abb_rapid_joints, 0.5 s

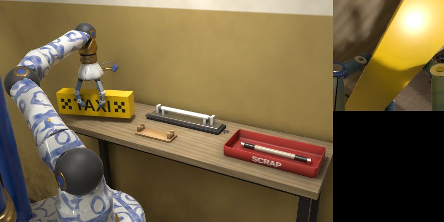R joints 81 -65 85 73 67 101 163, 330 454 77, 1 0 -100, -78 -62 0, 69, tips 0 -41 149, 35 25 149, -35 24 149. Torso joints 405. Base. Camera -216 -730 581, 55 74 -40, 79 -61 -4
MoveAbsJ [81.3,-64.8,85.2,73.4,66.6,100.9,163.4], vmax, fine, tool0;
g_MoveTo 68.9;
Set_thumb [0.0,-41.3,148.7];
Set_index [35.4,24.6,148.7];
Set_middle [-35.2,24.4,148.8];
Set_torso [405.4];
Set_base [0.0,0.0,0.0];

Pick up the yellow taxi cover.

MoveAbsJ [88.5,-59.9,83.1,73.0,62.3,104.2,159.4], vmax, fine, tool0;
g_MoveTo 54.1;
Set_thumb [0.0,-12.5,139.8];
Set_index [22.4,6.5,144.6];
Set_middle [-22.3,6.0,144.8];
Set_base [0.1,0.0,0.0];
